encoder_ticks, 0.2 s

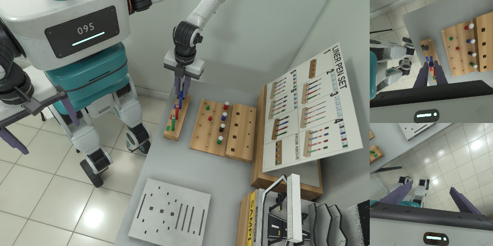R joints -17 133 38 133 -50 73 -123, 297 -224 261, 0 0 -100, 0 -100 0, 128. L joints 116 59 -117 135 -84 78 8, 321 226 137, 0 0 -100, 90 44 0, 21. Torso joints 366. Base. Camera 747 -195 817, -38 41 -83, 66 75 7
1859,3556,2478,3562,1479,2879,653,128,3363,2720,715,3580,1093,2935,2136,21,366,0,0,2048

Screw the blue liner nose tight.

1858,3556,2477,3563,1477,2877,654,128,3370,2721,706,3585,1088,2928,2446,21,367,0,0,2048
